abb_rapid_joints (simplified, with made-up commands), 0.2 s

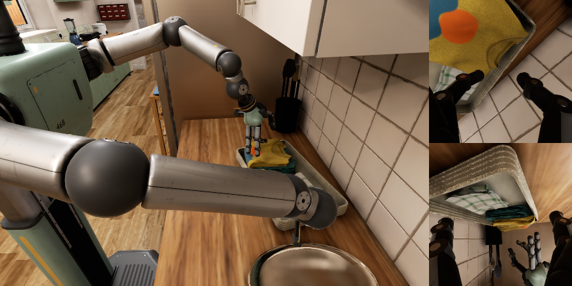R joints 93 23 -128 50 -14 53 -19, 738 -112 1013, 8 71 -70, -99 11 0, 126, tips 0 -75 145, 23 102 129, 0 74 147, -23 103 129. L joints 106 23 -116 83 -64 -16 13, 729 178 1068, 53 14 -84, 58 66 48, 44, tips 0 32 145, 23 -102 130, 0 -30 147, -23 -102 129. Torso joints 820. Base. Camera 547 -572 1524, -3 84 -55, 100 0 -4
T_ROB_R: MoveAbsJ [93.2,23.2,-128.0,50.2,-14.2,53.0,-19.3], v10, fine, tool0;
T_ROB_R: g_MoveTo 126.1;
T_ROB_R: Set_thumb [0.0,-75.4,145.3];
T_ROB_R: Set_index [23.0,102.3,129.4];
T_ROB_R: Set_middle [0.0,74.2,146.7];
T_ROB_R: Set_ring [-23.0,102.6,129.3];
T_ROB_L: MoveAbsJ [105.7,23.3,-115.7,83.2,-63.5,-15.6,13.1], v10, fine, tool0;
T_ROB_L: g_MoveTo 44.1;
T_ROB_L: Set_thumb [0.0,31.7,145.2];
T_ROB_L: Set_index [23.0,-102.3,129.5];
T_ROB_L: Set_middle [0.0,-30.1,146.8];
T_ROB_L: Set_ring [-23.0,-102.4,129.3];
Set_torso [820.0];
Set_base [0.0,0.0,0.0];

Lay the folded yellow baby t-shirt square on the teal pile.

T_ROB_R: Set_thumb [0.0,-74.6,145.3];
T_ROB_R: Set_index [23.0,102.2,129.4];
T_ROB_R: Set_middle [0.0,73.4,146.5];
T_ROB_R: Set_ring [-23.0,102.9,129.1];
T_ROB_L: MoveAbsJ [106.4,20.4,-117.6,82.1,-63.7,-15.5,6.2], v60, fine, tool0;
T_ROB_L: g_MoveTo 43.9;
T_ROB_L: Set_thumb [0.0,31.4,145.2];
T_ROB_L: Set_index [23.0,-102.6,129.3];
T_ROB_L: Set_middle [0.0,-30.2,146.8];
T_ROB_L: Set_ring [-23.0,-102.3,129.3];
